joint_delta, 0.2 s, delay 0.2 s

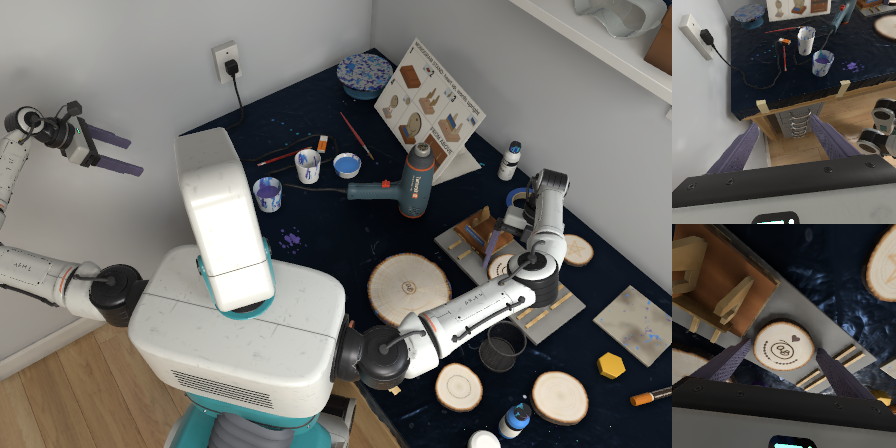R joints 98 52 -118 50 -70 95 6, 466 -503 30, -31 6 -95, -20 -98 0, 122. L joints 91 91 -80 86 -58 76 126, 470 478 181, 45 -48 -75, -73 -68 0, 96. Torso joints 252. Base. Camera -317 -255 1197, 57 15 -81, 25 -97 0

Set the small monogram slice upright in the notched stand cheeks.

R500500500499500500499460 L500500500500500501500500 B500500500
